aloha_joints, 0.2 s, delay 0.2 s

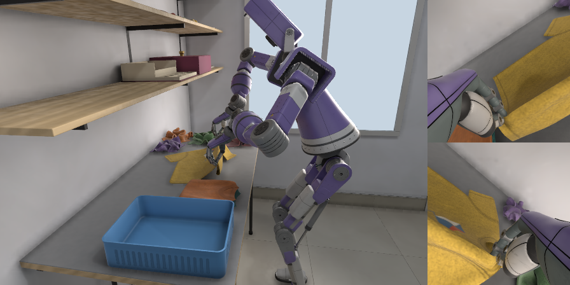R joints -42 130 19 129 9 -45 117, 426 -228 102, 3 0 -100, 100 9 3, 0, tips 13 55 118, 24 54 124, 4 60 126, -12 53 122. L joints 58 56 -68 136 14 -85 80, 391 159 102, 2 0 -100, -100 -9 -2, 0, tips 13 -48 121, 21 -56 125, 3 -55 126, -12 -49 122. Torso joints 452. Base. Camera 227 1278 569, 15 -94 -32, -99 -14 -3
[1.010, 0.969, -1.189, 2.377, 0.238, -1.488, 1.389, 0.00, 0.013, -0.048, 0.121, 0.021, -0.056, 0.125, 0.003, -0.055, 0.126, -0.012, -0.049, 0.122, -0.735, 2.268, 0.340, 2.244, 0.159, -0.792, 2.049, 0.00, 0.013, 0.055, 0.118, 0.024, 0.054, 0.124, 0.004, 0.060, 0.126, -0.012, 0.053, 0.122, 0.452, 0.000, 0.000, 0.000]

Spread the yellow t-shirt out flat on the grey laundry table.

[1.107, 0.959, -1.129, 2.372, 0.376, -1.534, 1.334, 0.00, 0.021, -0.077, 0.103, 0.020, -0.031, 0.113, 0.004, -0.044, 0.120, -0.012, -0.050, 0.122, -0.594, 2.320, 0.313, 2.232, 0.310, -0.718, 2.004, 0.00, 0.020, 0.077, 0.104, 0.020, 0.036, 0.114, 0.005, 0.046, 0.120, -0.012, 0.053, 0.122, 0.453, 0.000, 0.000, 0.000]
